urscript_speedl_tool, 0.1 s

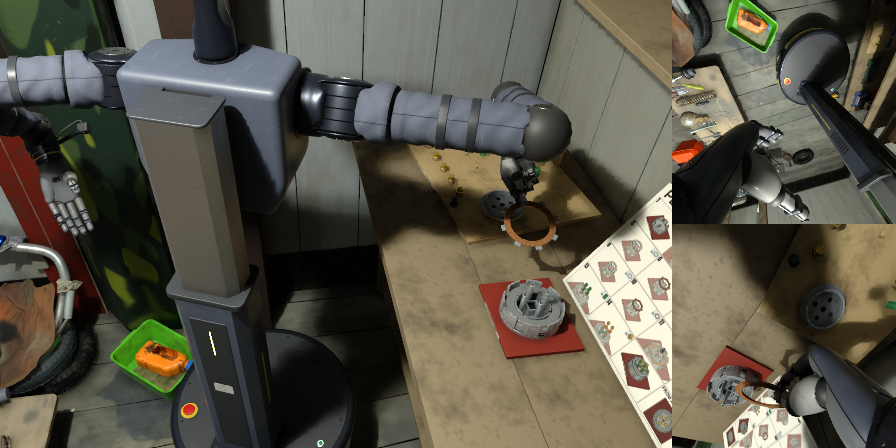R 397 839 959, 19 40 -90, 12 90 42, 0, tips 15 39 124, 17 52 126, 7 45 62, -10 43 56, -22 42 51. L -581 886 993, 59 9 -80, 10 -99 -4, 96, tips 15 12 123, 21 -106 124, 4 -106 125, -13 -107 122, -28 -104 102. Base. Camera 1798, 0 69 73, 100 1 0

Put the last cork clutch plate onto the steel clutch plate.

speedl(in_tool([0.041, -0.044, 0.225, 0.53, 0.09, -0.03]), a=5) # right
rq_move(255) # right
set_thumb([0.000, 0.000, 0.000]) # right
set_index([0.000, 0.000, 0.000]) # right
set_middle([0.000, 0.000, 0.000]) # right
set_ring([0.000, 0.000, 0.000]) # right
set_little([0.000, 0.000, 0.000]) # right
speedl(in_tool([0.000, 0.000, 0.000, 0.00, 0.00, 0.00]), a=5) # left
rq_move(0) # left
set_thumb([0.000, 0.000, 0.000]) # left
set_index([0.000, 0.000, 0.000]) # left
set_middle([0.000, 0.000, 0.000]) # left
set_ring([0.000, 0.000, 0.000]) # left
set_little([0.000, 0.000, 0.000]) # left
set_base([0.000, 0.000, 0.00])
